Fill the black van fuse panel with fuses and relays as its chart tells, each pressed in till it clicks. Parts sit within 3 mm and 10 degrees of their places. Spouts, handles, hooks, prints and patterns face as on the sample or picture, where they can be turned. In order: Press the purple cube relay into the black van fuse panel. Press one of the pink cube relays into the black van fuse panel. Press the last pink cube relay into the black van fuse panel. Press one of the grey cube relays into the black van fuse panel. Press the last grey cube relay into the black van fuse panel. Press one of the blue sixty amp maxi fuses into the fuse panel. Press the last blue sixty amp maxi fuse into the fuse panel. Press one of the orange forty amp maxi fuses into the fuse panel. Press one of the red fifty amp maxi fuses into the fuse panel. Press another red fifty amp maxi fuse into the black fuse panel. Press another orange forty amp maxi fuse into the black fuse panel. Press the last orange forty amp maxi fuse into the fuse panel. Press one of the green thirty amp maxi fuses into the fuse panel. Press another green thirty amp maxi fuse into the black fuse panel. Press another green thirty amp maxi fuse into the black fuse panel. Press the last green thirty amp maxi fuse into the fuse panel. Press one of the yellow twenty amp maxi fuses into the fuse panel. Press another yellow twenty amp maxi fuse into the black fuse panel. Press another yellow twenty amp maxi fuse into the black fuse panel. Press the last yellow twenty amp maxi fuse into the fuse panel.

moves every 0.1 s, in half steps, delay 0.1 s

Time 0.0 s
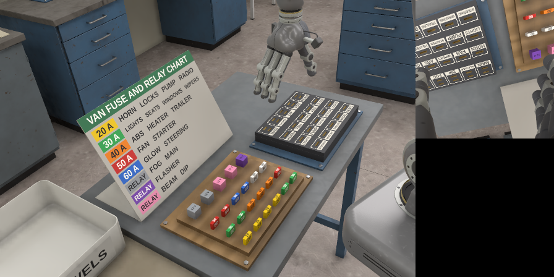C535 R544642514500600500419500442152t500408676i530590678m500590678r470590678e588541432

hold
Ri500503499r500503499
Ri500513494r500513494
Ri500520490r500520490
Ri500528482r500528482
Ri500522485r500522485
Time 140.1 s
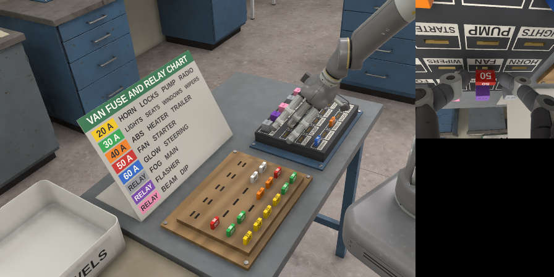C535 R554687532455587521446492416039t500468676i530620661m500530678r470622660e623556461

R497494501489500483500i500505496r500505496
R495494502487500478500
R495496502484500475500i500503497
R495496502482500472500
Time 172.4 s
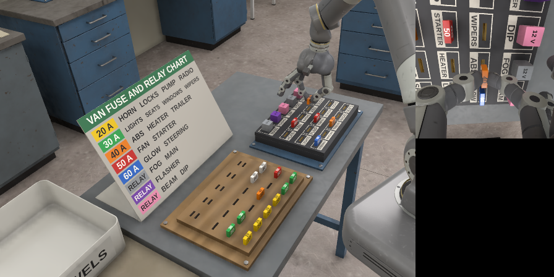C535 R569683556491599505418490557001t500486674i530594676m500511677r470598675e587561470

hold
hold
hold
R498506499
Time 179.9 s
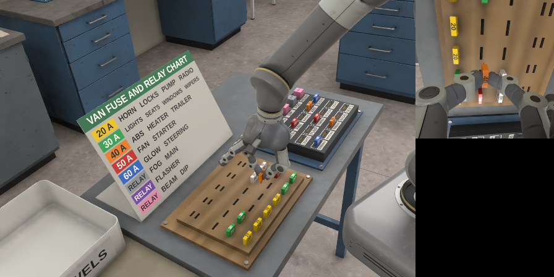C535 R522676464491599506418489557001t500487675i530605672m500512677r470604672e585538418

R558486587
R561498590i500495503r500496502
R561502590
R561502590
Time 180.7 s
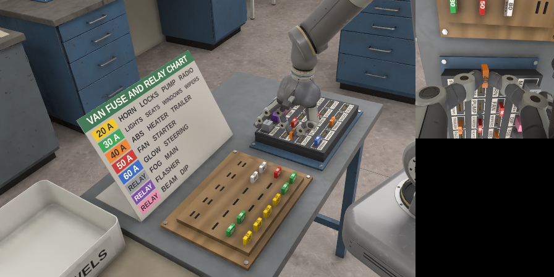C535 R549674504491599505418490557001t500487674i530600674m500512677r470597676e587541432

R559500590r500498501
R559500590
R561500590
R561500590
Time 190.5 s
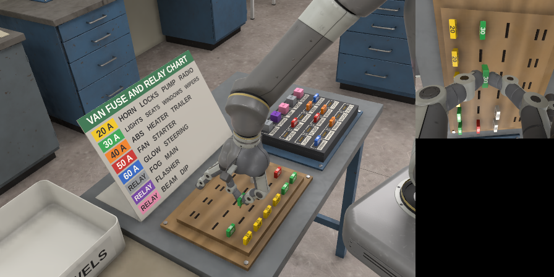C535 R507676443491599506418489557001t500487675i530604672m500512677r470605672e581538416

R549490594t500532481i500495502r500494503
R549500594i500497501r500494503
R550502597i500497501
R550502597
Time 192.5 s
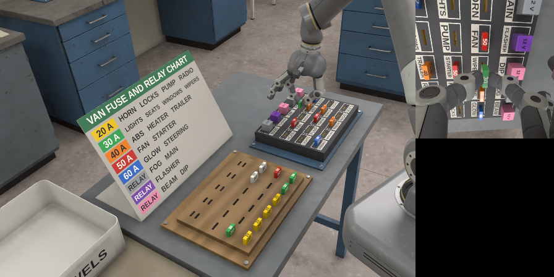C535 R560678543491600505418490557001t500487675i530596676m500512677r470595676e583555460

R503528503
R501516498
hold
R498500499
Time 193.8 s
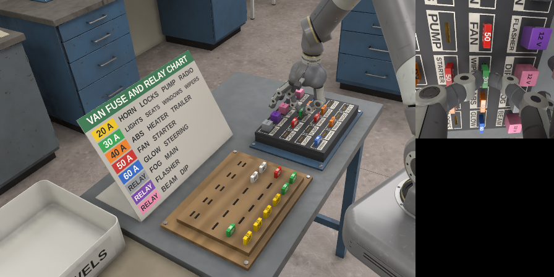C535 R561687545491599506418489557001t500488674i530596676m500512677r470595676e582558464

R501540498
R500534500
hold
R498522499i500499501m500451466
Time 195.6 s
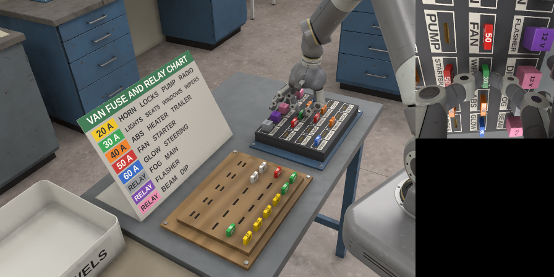C535 R561688545491599506418490557004t500486675i530595677m500513677r470595676e582558464

Rt500497500m500503500
Rt500497500
Rm500502500
Rt500498500i500502499r500502499
Rt500497500i500516491m500502500r500515492
Rt500497501i500522487r500522487
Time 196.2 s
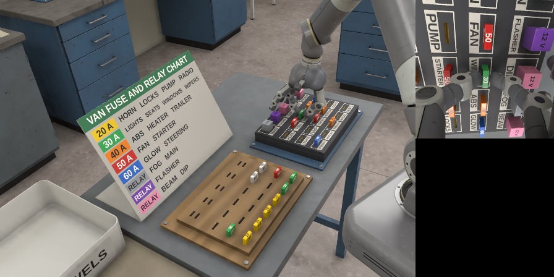C535 R561688545491599506418490557011t500482675i530595676m500517677r470596676e582558465

R501496498t500497501i500522486m500502501r500522485
R501482498i500516489r500514489
R498464495t500498500i500510492r500510492
R488450481m500501500
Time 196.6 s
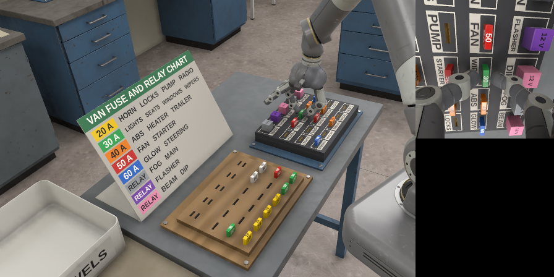C535 R561685544491599506418490557016t500480676i530621661m500519678r470619661e583556462

R477446458t500499500i500503497r500504497
R463464431
R453488413
R449500407i500504496
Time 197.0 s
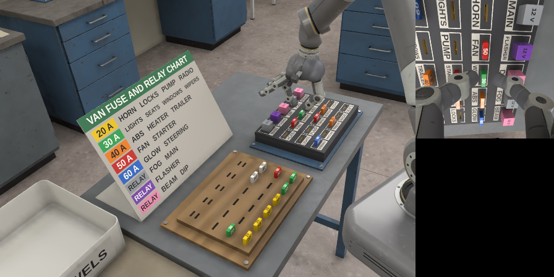C535 R555676533491599506418489557018t500479676i530622660m500520678r470624657e582548450

R449500407
R451500406
R449502405
R449502405
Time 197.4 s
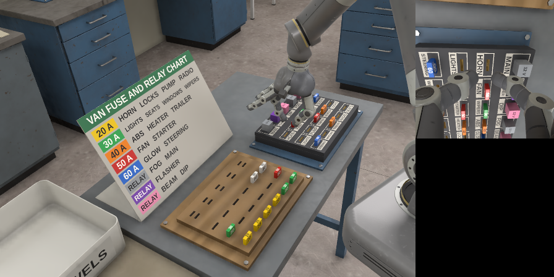C535 R543677512491599506418489557018t500479676i530622660m500520678r470624657e581543438

R449500405
R449500407
R449500407
R449500407
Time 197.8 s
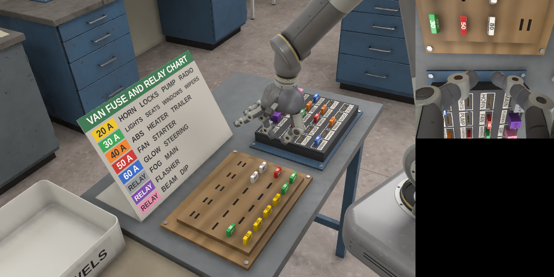C535 R532677491492599506418489557018t500479676i530622660m500520678r470624657e581540428

R449500405
R451502406
R449502407
R449502407
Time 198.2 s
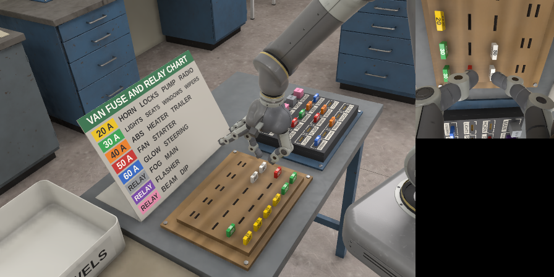C535 R520677470492599506418490557018t500479676i530622660m500520678r470624657e581539421

R449500407
R451500406
R451500406
R449502405
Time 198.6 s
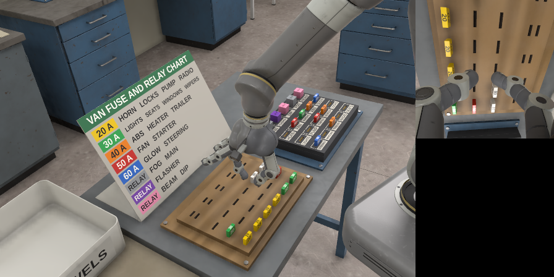C535 R509677449492599506418490557018t500479676i530622660m500520678r470624657e578539416

R450508409
R455526418
R465544434
R480554461
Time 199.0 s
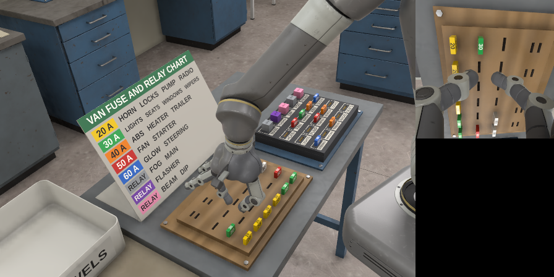C535 R498681430492599506418490557018t500479676i530622660m500520678r470624657e569541415

R492552486
R500540500
R502526501
R500512500
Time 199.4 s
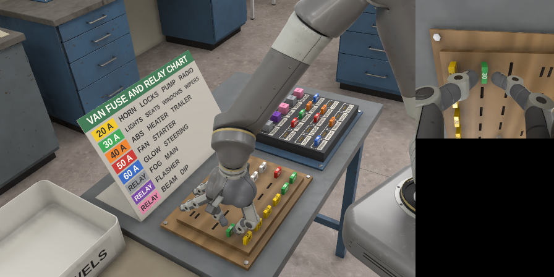C535 R496691427492599506418490557018t500479676i530622660m500520678r470624657e562545416

hold
hold
Ri500503497m500499500
Rt500504500m500495500
hold
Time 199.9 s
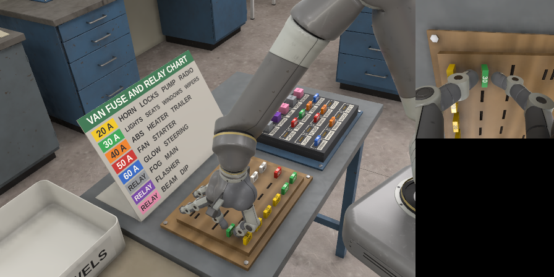C535 R496692427491599506418490557017t500479676i530622660m500519678r470624657e562545416

Rt500504500m500495500
Rt500504500m500495500
Rt500504500m500495500
Rt500504500m500495500
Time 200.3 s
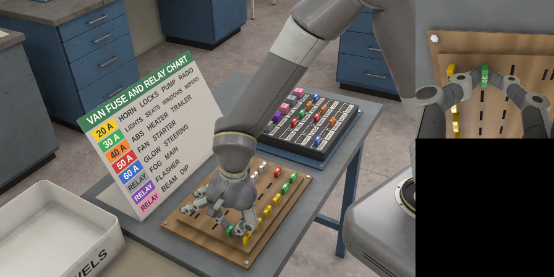C535 R496692427491599506418490557007t500483676i530621660m500514678r470624657e562545416

Rt500506498i500503497m500488495r500499501
Rt500519490i500499500m500469482r500494505
Rt500531482i500496503m500453467r500493506
Rt500533480i500494505m500451464r500492506
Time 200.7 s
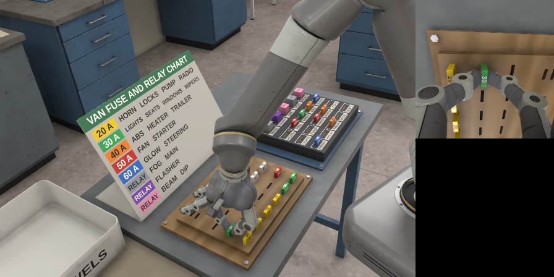C535 R496692427491599506418490557002t500485675i530618663m500511678r470621660e562545416

R502492501t500533480i500495504m500451464r500492506
R502478501i500496503r500492506
R502456501t500532481i500496502r500492505
R504432506i500497502r500492505
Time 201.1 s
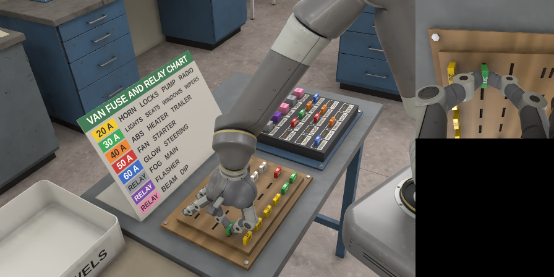C535 R496689427491599506418490557001t500486674i530611668m500511677r470612667e566543415

R518428526i500498501r500492505
R536440554i500495503r500492505
R547462575i500495503r500492505
R555484584
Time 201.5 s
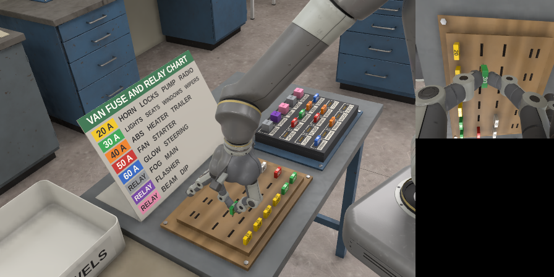C535 R502675435491599506418489557001t500486674i530606671m500511677r470603673e580538414

R556498586i500496502r500496502
R556502586
R558502587
R558500587i500497501r500498500
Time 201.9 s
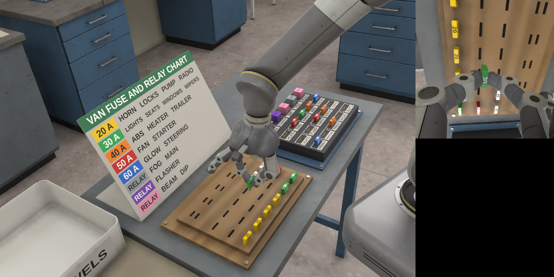C535 R514674454491599505418490557001t500486674i530602674m500511677r470597675e585538416

R558500587
R558500587i500497501r500498501
R558500587i500496502
R558500587
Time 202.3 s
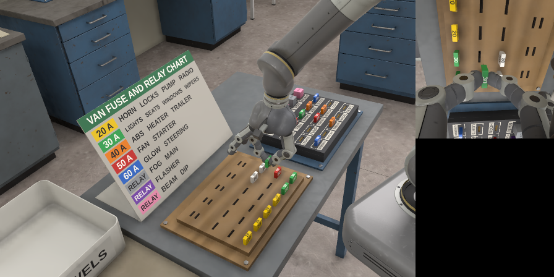C535 R528674473491599505418490557001t500486674i530598675m500511677r470596676e586538420

R556500586
R556500586
R558500587
R558500585
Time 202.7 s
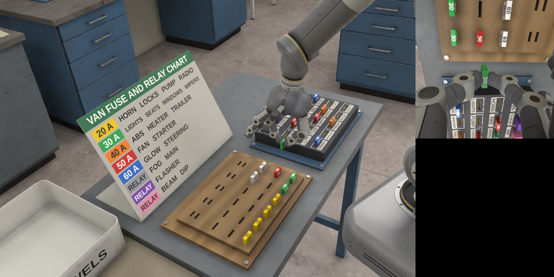C535 R541674492491599505418490557001t500486674i530596676m500511677r470595677e586539427

R555502582
R550508578
R539522561
R525536537
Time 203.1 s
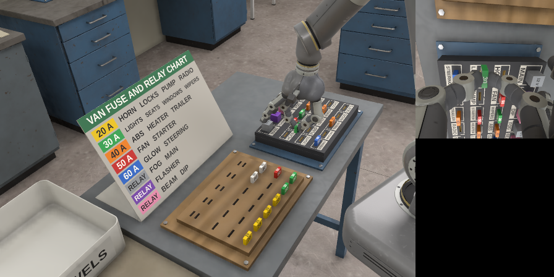C535 R553675510491599505418490557001t500486674i530596676m500511677r470595677e585543437

R511538517
R503530503
R501516498
R499506497
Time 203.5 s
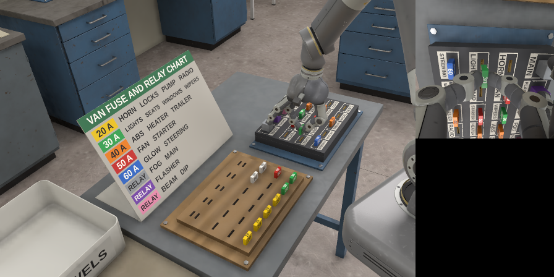C535 R555683513491599505418490557001t500486674i530596676m500511677r470595677e583545442

hold
hold
R500500500
R500506500
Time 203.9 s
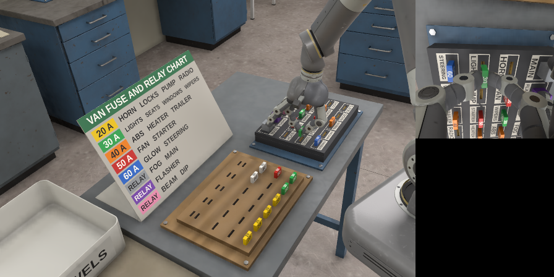C535 R555683513491599506418490557001t500486674i530596676m500511677r470595677e583545442

R500512500
R500516500
R500518500e488508509
R500522500
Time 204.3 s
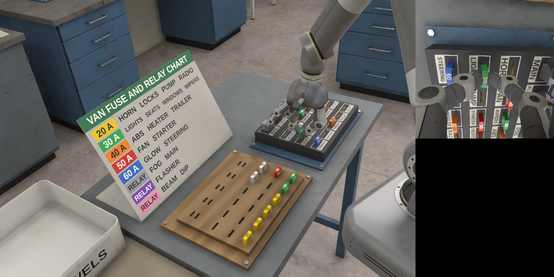C535 R555686513491599506418490557001t500486674i530596676m500511677r470595677e581546444

R501530498
R501534498
R500536500
R500536500
